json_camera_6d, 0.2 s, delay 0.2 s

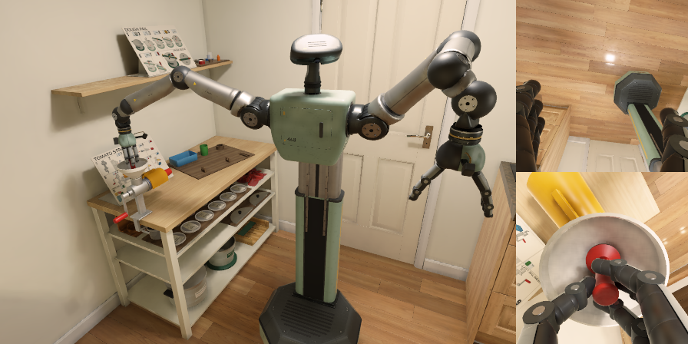R -617 -51 1573, 5 91 41, 49 33 -80, 16, tips 0 -15 145, 23 -1 143, 0 19 147, -23 -5 143. L 447 66 750, 5 90 42, -91 -14 40, 126, tips 0 76 145, 23 -74 147, 0 -74 147, -23 -74 147. Base. Camera 886, -5 -91 -42
{"right": {"position": [-0.617, -0.051, 1.573], "rotation": [0.868, -0.244, 0.434, 0.495, 0.332, -0.803], "gripper": 0.016, "thumb": [0.000, -0.015, 0.145], "index": [0.023, -0.001, 0.143], "middle": [0.000, 0.019, 0.147], "ring": [-0.023, -0.005, 0.143]}, "left": {"position": [0.447, 0.066, 0.750], "rotation": [-0.417, 0.404, -0.814, -0.908, -0.138, 0.397], "gripper": 0.126, "thumb": [0.000, 0.076, 0.145], "index": [0.023, -0.074, 0.147], "middle": [0.000, -0.074, 0.147], "ring": [-0.023, -0.074, 0.147]}, "base": [0.000, 0.000, 0.000]}

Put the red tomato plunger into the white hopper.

{"right": {"position": [-0.617, -0.051, 1.573], "rotation": [0.868, -0.243, 0.434, 0.495, 0.332, -0.803], "gripper": 0.020, "thumb": [0.000, -0.017, 0.145], "index": [0.023, 0.001, 0.143], "middle": [0.000, 0.021, 0.147], "ring": [-0.023, -0.003, 0.143]}, "left": {"position": [0.448, 0.065, 0.750], "rotation": [-0.417, 0.404, -0.814, -0.908, -0.138, 0.396], "gripper": 0.126, "thumb": [0.000, 0.076, 0.145], "index": [0.023, -0.074, 0.147], "middle": [0.000, -0.074, 0.147], "ring": [-0.023, -0.074, 0.147]}, "base": [0.000, 0.000, 0.000]}
